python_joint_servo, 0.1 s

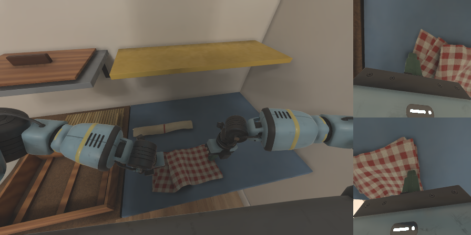R joints 103 51 -106 116 -101 61 -119, 407 -188 16, -2 21 -98, 10 -97 -21, 0. L joints 107 23 -113 119 -122 74 109, 397 76 15, 24 2 -97, 9 -100 0, 0. Torso joints 439. Base. Head -6 47. Camera 174 -8 550, 68 -7 -73, -10 -100 0
right.servo_j([1.791, 0.887, -1.852, 2.029, -1.767, 1.060, -2.083])
right.gripper.move(0.000)
left.servo_j([1.864, 0.409, -1.979, 2.071, -2.132, 1.299, 1.906])
left.gripper.move(0.000)
torso.move(0.439)
base.move(0.000, 0.000, 0.000)
head.move(-0.099, 0.819)

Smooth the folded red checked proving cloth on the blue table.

right.servo_j([1.799, 0.910, -1.845, 1.972, -1.725, 1.061, -2.170])
left.servo_j([1.888, 0.445, -2.001, 2.069, -2.126, 1.271, 1.876])
torso.move(0.437)
